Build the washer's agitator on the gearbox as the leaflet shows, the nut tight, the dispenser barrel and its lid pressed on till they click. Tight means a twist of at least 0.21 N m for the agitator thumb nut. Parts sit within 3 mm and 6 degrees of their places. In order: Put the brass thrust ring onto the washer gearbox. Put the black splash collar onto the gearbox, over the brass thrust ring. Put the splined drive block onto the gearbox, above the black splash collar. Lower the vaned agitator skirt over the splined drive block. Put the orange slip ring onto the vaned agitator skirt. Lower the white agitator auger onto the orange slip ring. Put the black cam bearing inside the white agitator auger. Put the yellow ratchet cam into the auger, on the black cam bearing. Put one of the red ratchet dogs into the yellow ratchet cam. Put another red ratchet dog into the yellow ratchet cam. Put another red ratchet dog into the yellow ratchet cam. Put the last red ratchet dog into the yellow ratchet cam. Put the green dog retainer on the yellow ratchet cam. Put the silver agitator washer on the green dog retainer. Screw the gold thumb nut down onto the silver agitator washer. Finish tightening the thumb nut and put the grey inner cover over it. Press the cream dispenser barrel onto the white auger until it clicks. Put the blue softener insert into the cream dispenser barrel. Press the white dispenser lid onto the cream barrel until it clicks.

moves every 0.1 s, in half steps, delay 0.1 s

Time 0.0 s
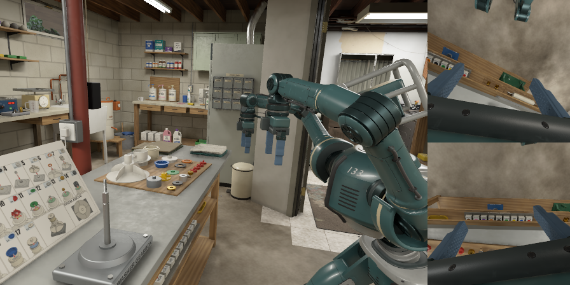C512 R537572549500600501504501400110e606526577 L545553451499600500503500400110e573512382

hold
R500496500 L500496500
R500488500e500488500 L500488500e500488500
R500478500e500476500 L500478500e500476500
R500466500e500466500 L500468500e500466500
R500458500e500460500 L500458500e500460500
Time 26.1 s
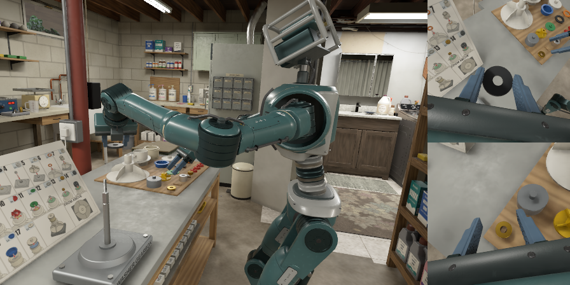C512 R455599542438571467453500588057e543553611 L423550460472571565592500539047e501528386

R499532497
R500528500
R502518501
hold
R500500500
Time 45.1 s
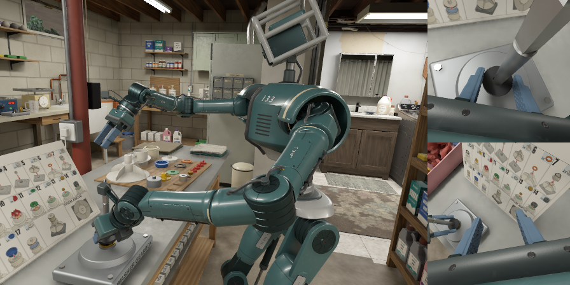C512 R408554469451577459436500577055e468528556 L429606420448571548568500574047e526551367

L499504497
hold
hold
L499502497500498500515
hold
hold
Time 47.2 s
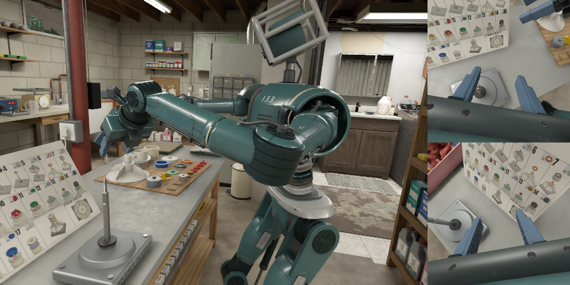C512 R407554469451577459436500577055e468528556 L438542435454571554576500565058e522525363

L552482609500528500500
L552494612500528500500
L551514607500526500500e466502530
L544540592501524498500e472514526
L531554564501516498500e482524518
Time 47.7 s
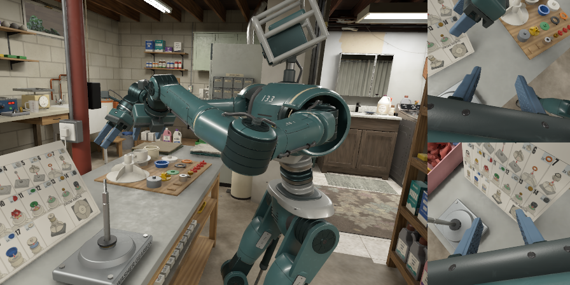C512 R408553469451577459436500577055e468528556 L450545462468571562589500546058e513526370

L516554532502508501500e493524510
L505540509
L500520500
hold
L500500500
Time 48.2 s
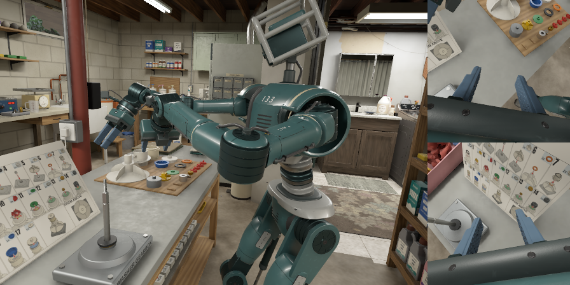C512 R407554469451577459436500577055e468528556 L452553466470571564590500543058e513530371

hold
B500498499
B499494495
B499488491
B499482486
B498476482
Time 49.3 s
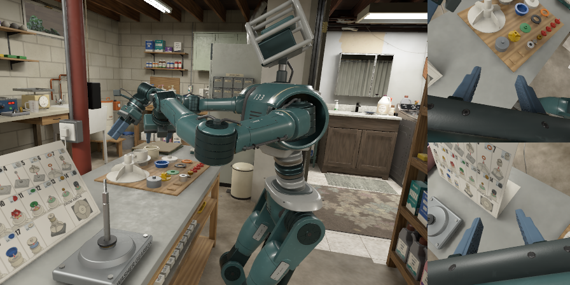C512 R405554510446577465446500584055e475528589 L449553501477571567595500532058e498530400

B497468476
B498471478
B498475481
B499480485
B499486489
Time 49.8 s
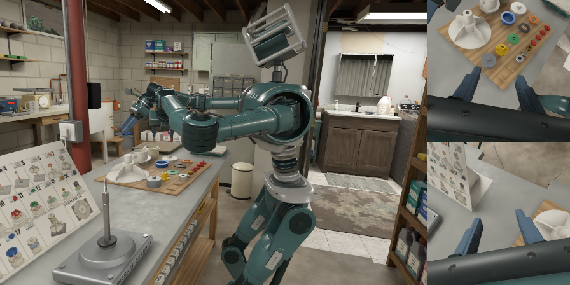C512 R406554540443577469453500588055e482528612 L449553527483571569597500524058e490530421

B499492494
hold
hold
hold
hold
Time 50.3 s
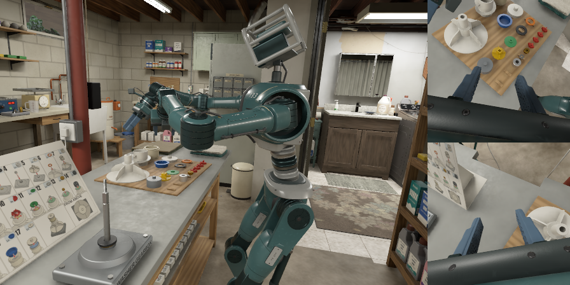C512 R406554541443577470453500588055e483528614 L449553529483571569597500523058e489530424

hold
R493514523 L507516517
R485528550 L514534536
R476544582 L521552557
R472554600 L526564570
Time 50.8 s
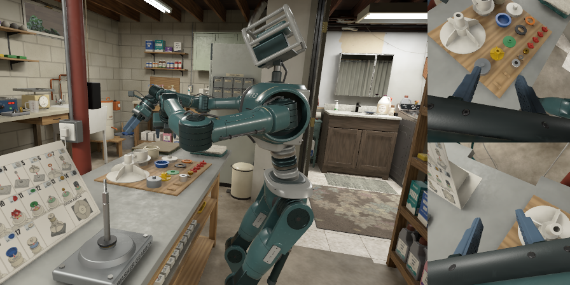C512 R403559552443577470453500588055e487531620 L452560536483571569597500523058e487533428

R467562609 L529570578
R468562607 L530572581
R472570600 L531574582
R475576584 L531574579
R485572550 L531574579
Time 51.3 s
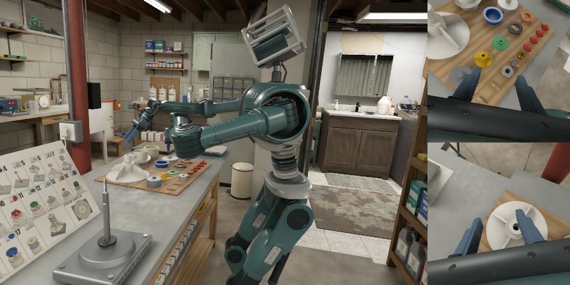C512 R395578579444577470453500588055e493539628 L460580559484571569597500523058e482544446

R496558518 L529574578
R501532503 L525578568
R500512500 L519582552e512542553
L511572528
L505552509500500500500
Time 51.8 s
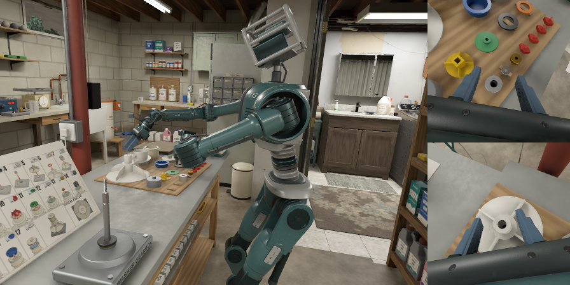C512 R394586582443577470453500588055e494542627 L466601575484571569597500523058e484556462

L501528498
hold
hold
L500500500
R500502500 L497502501
R500518500 L495516502
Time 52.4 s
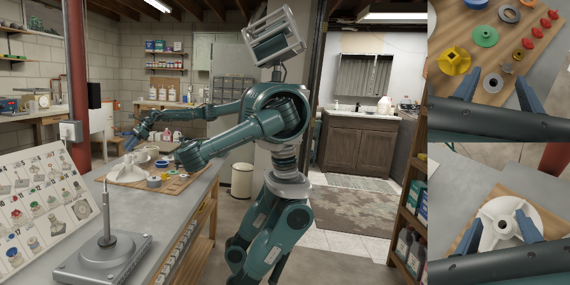C512 R394586581443577470453500588055e494542627 L466605575484571569597500523058e485558462

R497536501 L494532504
R497546501 L496540503
R500546500 L497542501
R503538499 L498536499
R500528500 L501526498
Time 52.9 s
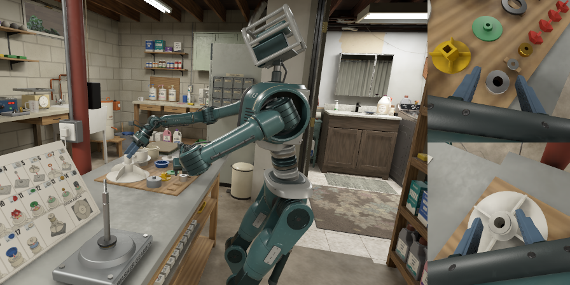C512 R394597581443577470453500588055e494547625 L465615575484571569597500523058e487562464

R500514500 L500512500
hold
L500500500
R499500502
hold
R500500500500500500460 L500500500500500500460
R500500500502500501460 L500500500500500500460
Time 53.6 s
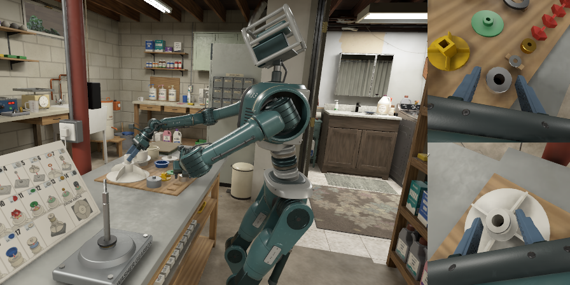C512 R394599582443577470453500588055e494547625 L465616575484571569597500523058e487563464

R500500500502500501460 L500500500500500500460
R500498500500500500460 L500500500500500500460
R500500500500500500465 L500500500500500500461
hold
R500496500 L500496500
R500480500 L500480500
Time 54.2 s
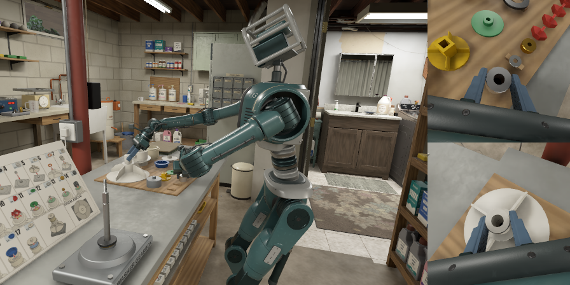C512 R394599582443577470454500589034e495547625 L465616575484571569597500523038e487563464

R500460500 L499458497
R500430496499500502500 L493434488500498500500e480464481
R504410491497502501500 L482420473500496500500
R513398482499510502500 L464422447500492500500
R520394472499518502500 L449434422500486500500
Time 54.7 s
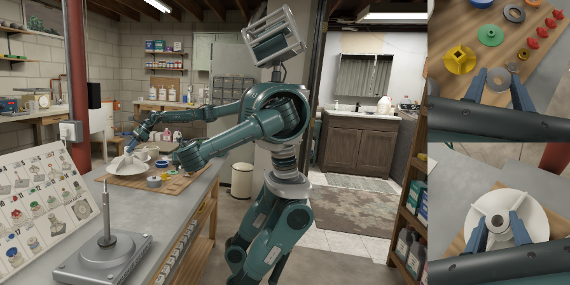C512 R395583581443577471455500589034e494540628 L462601571482571568597500525038e483554457

R523392462499520502500 L441438411500484500500
R525392463500518500500 L441440411500486500500
R525394463500518500500e486448493 L441442411500486500500
R524394465499520502500 L441442411500486500500
R524398465499518502500 L441440411500484500500
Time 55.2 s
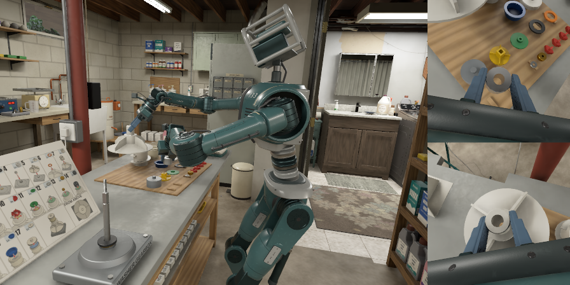C512 R402552570438577484474499597034e491527627 L444583544472571565592500540038e485543437

R523406467499516502500 L443440412500484500500e515460445
R517424475499514502500 L441440411500486500500e516456448
R512448484500510500500 L441440411500486500500
R506474492 L441442411500484500500
R502490496 L441442411500484500500
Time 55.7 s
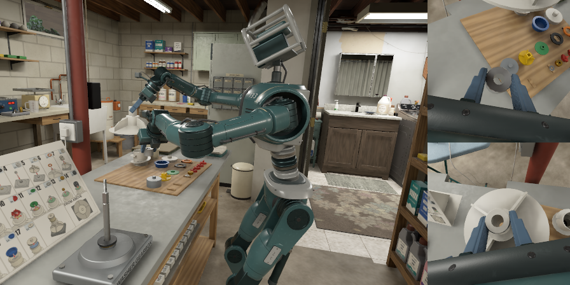C512 R406535564437577491485499599034e487519622 L428566519463571560585500553038e490533423

L442442414500486500500
L445446420500486500500
L458458435499488502500
L471470455499492502500
R502496501 L484484477
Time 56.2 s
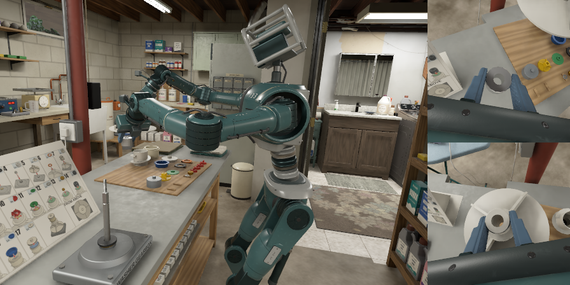C512 R406535564437577491485500599034e487519622 L416554500456571555578500562038e494528418

L496494494
R502496501499500502500
hold
hold
B500501501
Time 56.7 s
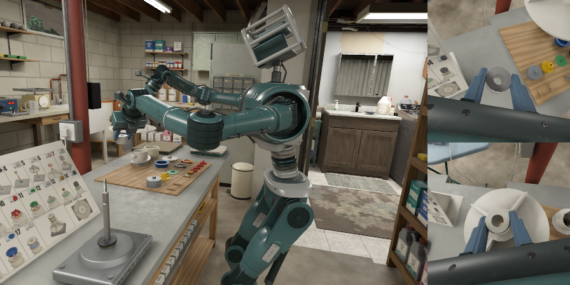C512 R406535564436576490485500599034e487519622 L415553499456571555578500562038e494528417

B500504508
B500510521
B500518536
B501525549
B501529558
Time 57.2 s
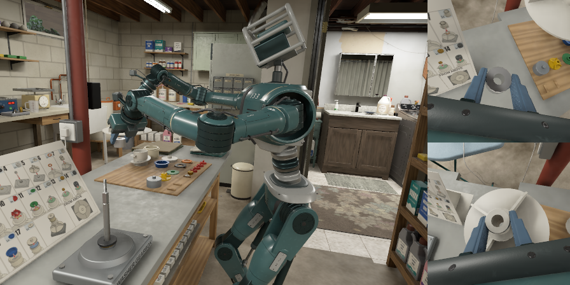C512 R403535541438576484475500597034e478519607 L418553477450571550572500570038e505528404

B500531564
B499532565
B499531563
B500528557
B500523548
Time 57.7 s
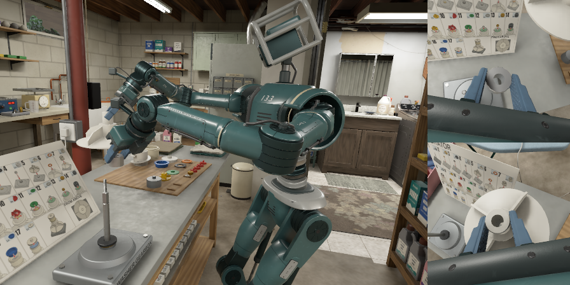C512 R405535485443576470453500588034e462519566 L435553426440570538553500585038e536528376

B500517536
B500511522
hold
hold
hold
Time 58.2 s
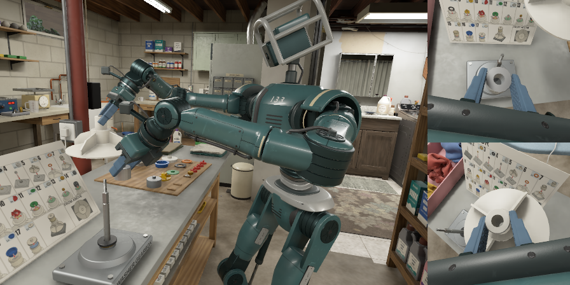C512 R408535468445576466446500584034e459519554 L442553412437571533547500588038e547528369

hold
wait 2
L500498500
hold
hold
L481500511
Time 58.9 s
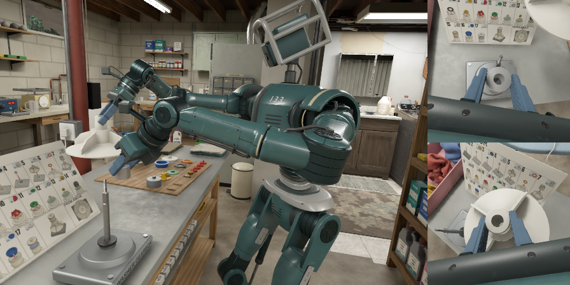C512 R408535468445576466446500584034e459519554 L442553412437571533547500588038e547528369

L460502523
L449504531
L450504529
L460510523
L472518516
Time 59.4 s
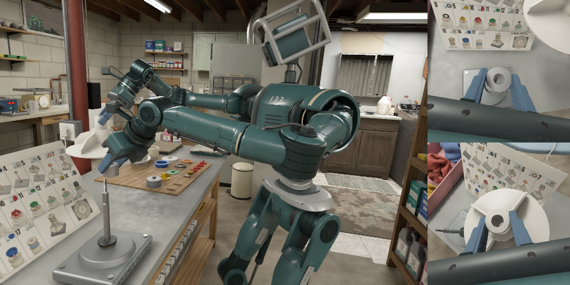C512 R408535468445576466446500584034e459519554 L430555418438571533547500588038e535528376

L487532509
L496544505
L500546500
L501542498
L503534499500498500500
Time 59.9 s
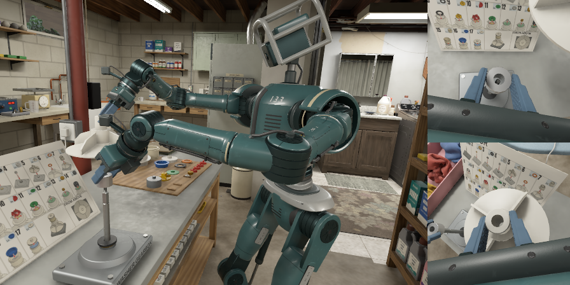C512 R408535468445576466446500584034e459519554 L428564420437571533547500588038e534533378

L503526499
L502514501
L500504500
hold
hold
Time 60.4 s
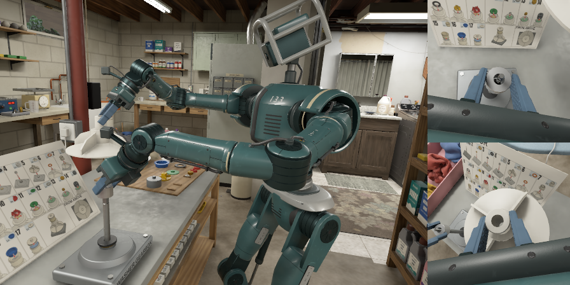C512 R408535468445576466446500584034e459519554 L428569420437571533546500589038e534535378

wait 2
L500526500
L500554500
L503574499
L501580498
L500586500
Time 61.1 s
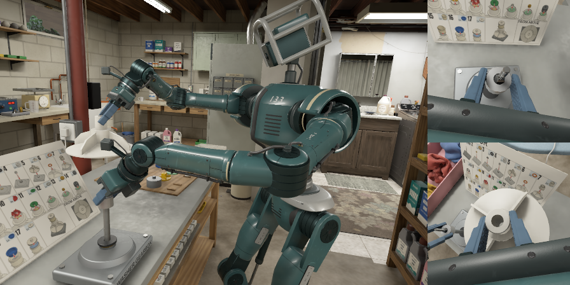C512 R408535468445576466446500584034e459519554 L428584420437571533546500589038e535542379

L500580500
L500564500
L501548498
L501534498
L500526500
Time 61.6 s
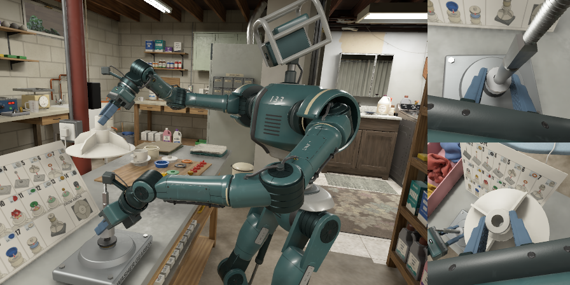C512 R408535468445576466446500584034e459519554 L428600420437571533546500589038e535549382

L500514500
hold
hold
hold
L500502500500500500514
hold
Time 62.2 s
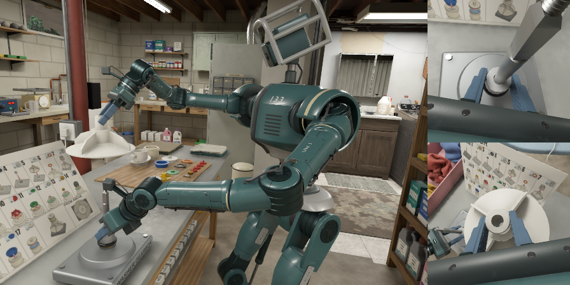C512 R408535468445576466446500584034e459519554 L428602420437570533546500589045e535550383

hold
L502498501
R498496499 L503494499
R486498491 L506478496
R477498484 L512458493
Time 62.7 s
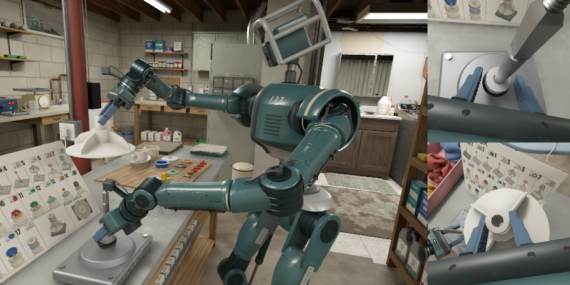C512 R408535468445576466446500584034e459519553 L429602420437570533546500589052e536549382

R484498488500498500500 L519432485
R495498496 L526416473499494497540e523448462
L537420451496470489540e531442459
L546432427495446482540
L553436413496436480535
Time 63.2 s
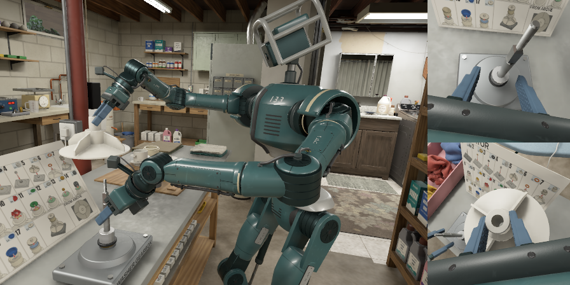C512 R404535466446577465446500584034e459519551 L436582411436574522532500595069e543537372

L559434406496436480500
L562432403499436479500
L564432404502434479500
L564432409506436478500
L562434414507438481500
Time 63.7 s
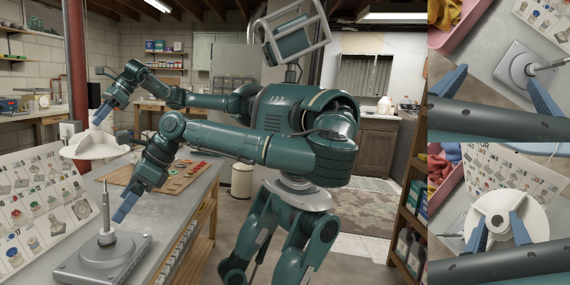C512 R404535466446577465446500584034e459519551 L454562383452586483466499594099e551525367

L549448430505450485500
Re500498500 L535462450505464489500e505472498
L519480474503480493500
hold
L500500500
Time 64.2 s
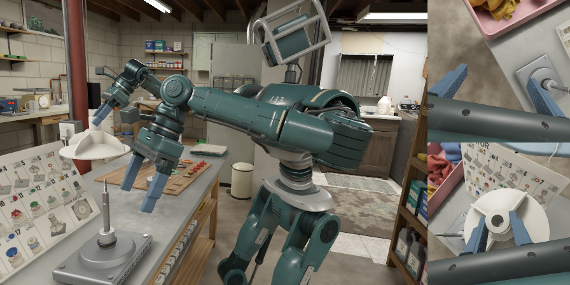C512 R405535466446577465446500584034e459519551 L463553371466590475440500580099e553520366

L500500500
R502496496
R513496477
R525498452
R535500432
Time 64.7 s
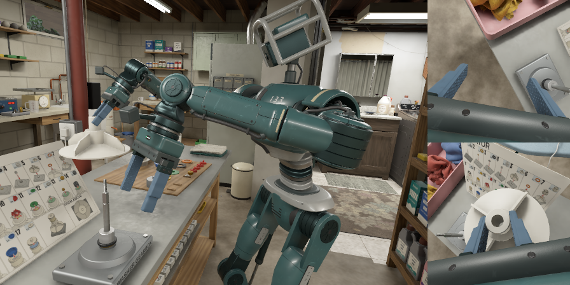C512 R406535463446577465446500584034e458518546 L463553372466590475441500580099e553520366

R539500423
R543500421
R543500421
R543502421
R541500420
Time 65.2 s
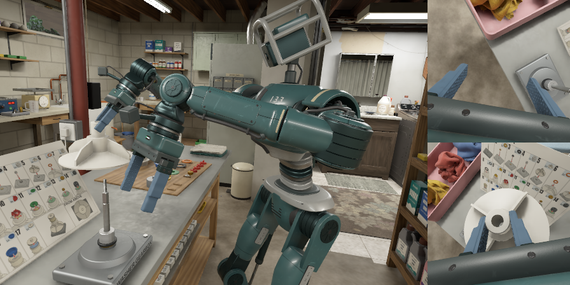C512 R418536439446577465446500584034e460517528 L463553372466590475441500580099e553520366

R543500421
R543500421
R538502432
R528506447
R517518470
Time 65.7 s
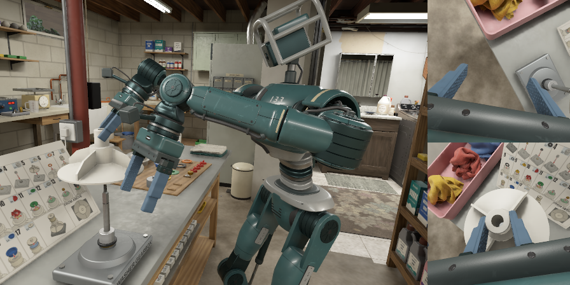C512 R428537421446577465446500584034e466515510 L463553371466591475441500580099e553520366

R507532490
R502554501
R499570502
R502566501
R502550501
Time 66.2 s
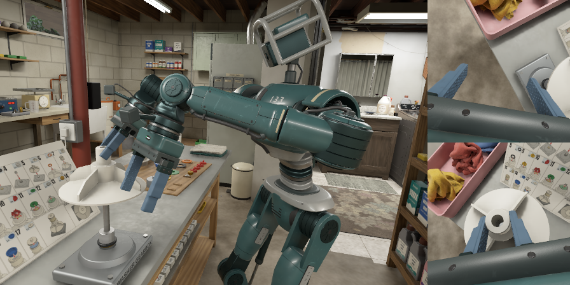C512 R429551418446577465446500584034e465523511 L463553372466591475441500580099e553520366

R502534501
R502526501
R502514501
hold
hold
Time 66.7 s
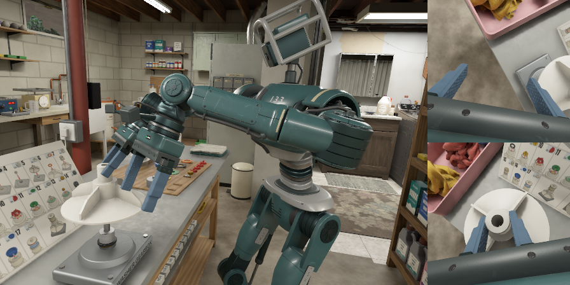C512 R429559418446577466446500584034e465526511 L463553372466591475441500580099e553520366

hold
R501514498
R501536498
R501550498
R501548498
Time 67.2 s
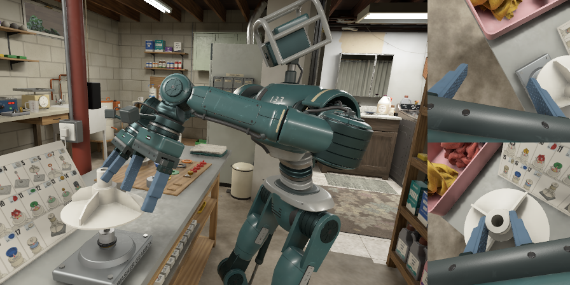C512 R429564418446577466446499584034e466529511 L463553372466590475441500580099e553520366

R501542498
R501526498
R501518498
R501516498
R501510498
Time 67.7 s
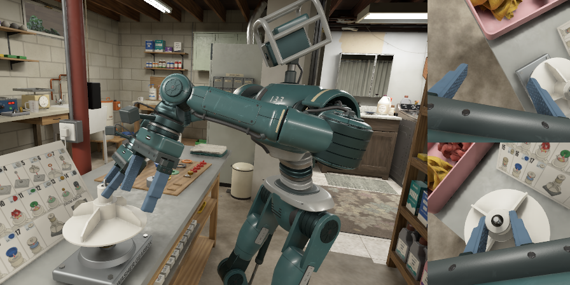C512 R429574418446577466446499584034e466534511 L463553372466590475441500580099e553520366

hold
hold
R501506498
R501516498
R501526498
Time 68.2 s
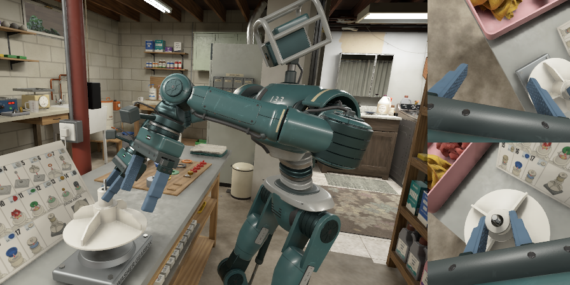C512 R429577418446577466446500584034e466535512 L463553372466590475441500580099e553520366

R499520497
R501510498
hold
hold
hold
R501506498
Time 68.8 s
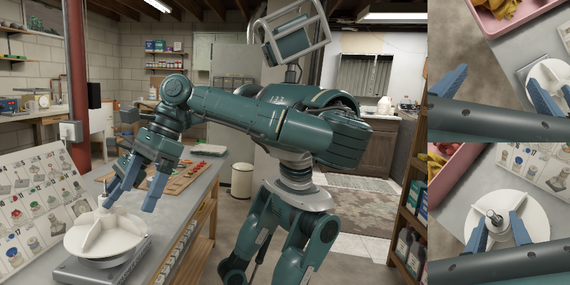C512 R429580418446577466446500584034e467537512 L463553372466590475441500580099e553520366

R501516498
R499520497
R502516496
R502508496
hold
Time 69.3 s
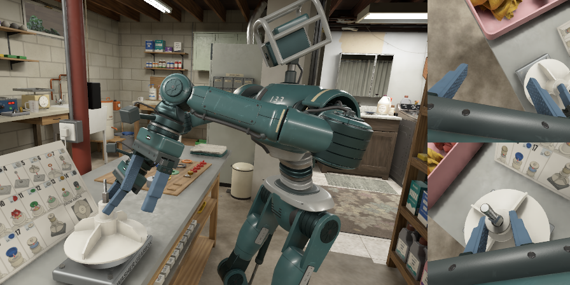C512 R429584419446576465446500584034e467539512 L463553372466590475441500580099e553520366

hold
R499498497
R499498497500500500515
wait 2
R499500502
R501498503
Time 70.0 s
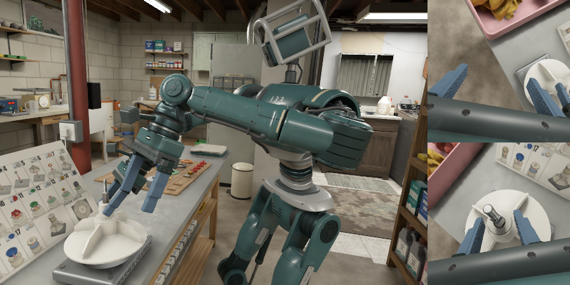C512 R429584418446576465446500584049e467539511 L463553371466590475441500580099e553520366

R505482504
R510462507
R513436511
R512416508500496500527
R502406496496476505500
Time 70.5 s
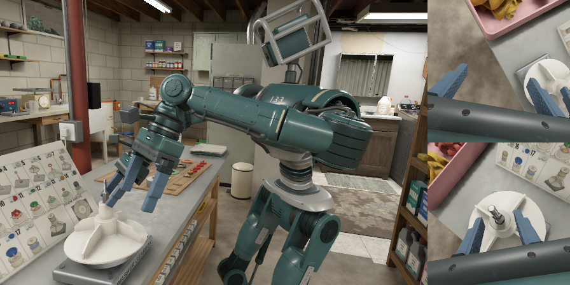C512 R431573420446576465446500584049e465533514 L463553372466590475441500580099e553520366

R494406486494456508500
R490424484492456507500
R491446487493466505500
R495474493496482505500
hold
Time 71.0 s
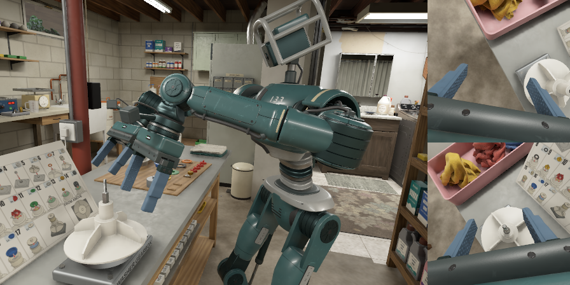C512 R429553417456571445422500563076e462527520 L463553372466590475441500580099e553520366

R500500500
R500500500500500500500
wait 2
B500499496
B501498490
B501497483
B502495476
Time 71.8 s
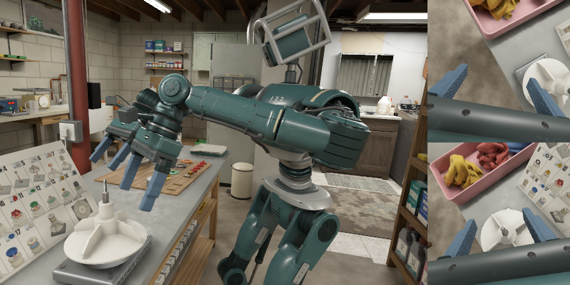C512 R427553421454570445423500564076e462527524 L459553375465590476443500582099e549520367

B502494468
B503492462
B503491456
B504490450
B504489444
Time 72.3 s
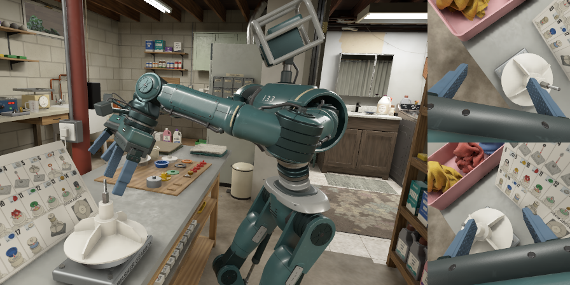C512 R415553444448570452432500574076e465527544 L441553394462591481454500589099e526520375

B504488440
B504487435
B504486431
B505485426
B505485423
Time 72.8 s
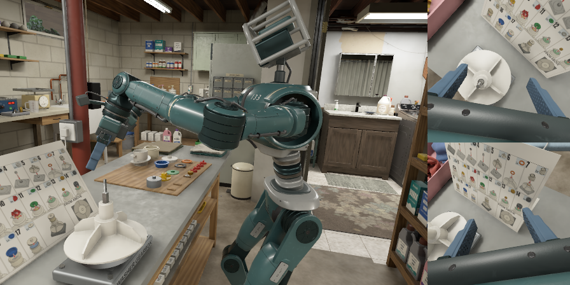C512 R403553489437570466453500588076e476527575 L416553435459591490478500597099e492520397

B505485421
B505484420
B505483419
B505483417
B505484417
